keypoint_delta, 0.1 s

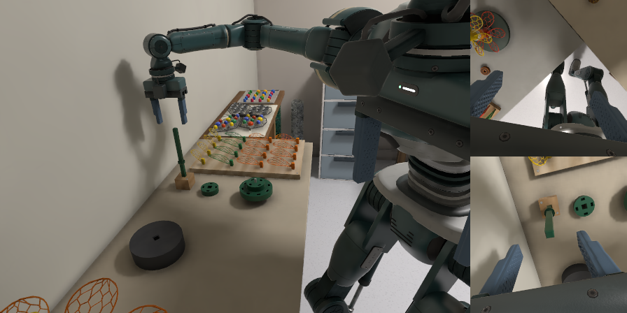R -216 298 842, 0 100 1, 97 0 -24, 69. L 141 174 220, 0 100 0, -29 0 96, 110. Base. Camera 518, -4 46 89, 100 9 0

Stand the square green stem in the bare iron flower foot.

R503515502539500492460500509 L500500500 B500500500
